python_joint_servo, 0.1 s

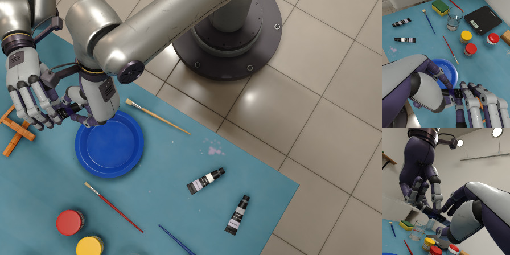R joints -2 73 59 -76 -59 45, 766 30 938, 36 79 -50, 35 38 86, 34, tips 16 26 137, 25 76 138, 6 77 138, -14 77 134. L joints -12 59 40 151 -62 -66, 735 53 942, 41 -57 -71, -17 -81 56, 0, tips 18 -33 137, 24 -64 138, 5 -32 80, -11 -28 71. Camera 716 344 1683, -13 -10 -99, -61 79 0
right.servo_j([-0.029, 1.270, 1.035, -1.318, -1.032, 0.780])
right.gripper.move(0.034)
right.move_thumb(0.016, 0.026, 0.137)
right.move_index(0.025, 0.076, 0.138)
right.move_middle(0.006, 0.077, 0.138)
right.move_ring(-0.014, 0.077, 0.134)
left.servo_j([-0.213, 1.036, 0.696, 2.640, -1.075, -1.153])
left.gripper.move(0.000)
left.move_thumb(0.018, -0.033, 0.137)
left.move_index(0.024, -0.064, 0.138)
left.move_middle(0.005, -0.032, 0.080)
left.move_ring(-0.011, -0.028, 0.071)

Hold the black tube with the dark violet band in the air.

right.gripper.move(0.025)
right.move_thumb(0.016, 0.031, 0.137)
right.move_index(0.024, 0.071, 0.138)
right.move_middle(0.005, 0.073, 0.138)
right.move_ring(-0.013, 0.072, 0.134)
left.move_thumb(0.020, -0.041, 0.135)
left.move_index(0.023, -0.055, 0.135)
left.move_middle(0.005, -0.031, 0.079)
